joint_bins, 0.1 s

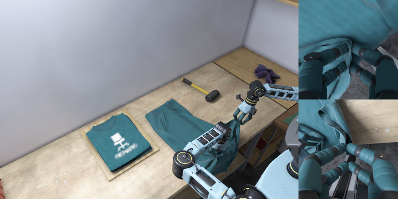R joints 94 67 -84 117 -75 87 -29, 420 -210 1045, 0 25 -97, -18 -95 -25, 0, tips 18 -9 129, 19 5 128, -19 5 128, -19 -5 128. L joints 85 14 -98 98 -96 78 -57, 396 -39 909, 0 -6 -100, -79 -61 4, 0, tips 19 10 129, 19 -6 127, -19 -8 128, -19 8 128. Torso joints 715. Base. Camera 1 625 2049, 61 -37 -71, -56 -83 -5

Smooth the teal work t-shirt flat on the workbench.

128 128 128 128 128 128 128 0 128 128 128 128 128 128 128 128 128 128 128 128 128 127 128 128 128 128 129 0 128 136 130 128 118 132 128 118 132 128 139 132 128 128 128 128
